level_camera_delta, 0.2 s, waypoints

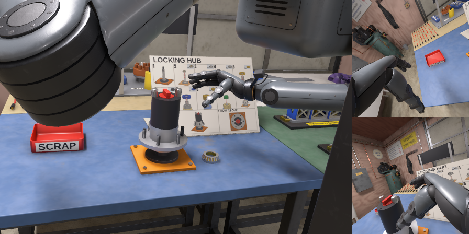R 94 282 960, -89 44 -13, -30 -36 88, 96, tips 17 -13 122, 29 106 123, 6 107 125, -18 107 121. L -315 131 662, 0 100 0, 56 0 -83, 96, tips 17 13 122, 29 -106 123, 6 -107 125, -13 -40 67. Base. Camera 505, 3 36 93, 100 -8 0

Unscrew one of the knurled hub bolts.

R520524488457513513500t500500500m500500500r500500500 L500500500t500500500r500501500 B500500500
